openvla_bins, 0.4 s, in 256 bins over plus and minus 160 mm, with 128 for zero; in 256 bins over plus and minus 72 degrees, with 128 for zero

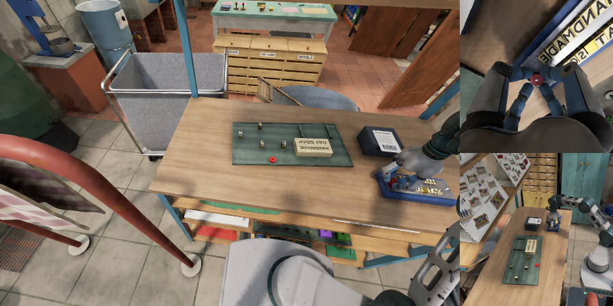R 595 96 678, -1 61 79, -17 78 -60, 26, tips 0 -23 157, 22 0 157, 0 22 157, -22 0 158. Base. Camera 652, 0 -61 -79

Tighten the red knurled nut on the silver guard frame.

128 125 123 129 78 63 46 128 127 128 129 128 128 128 130 128 127 128 128 128 128 128
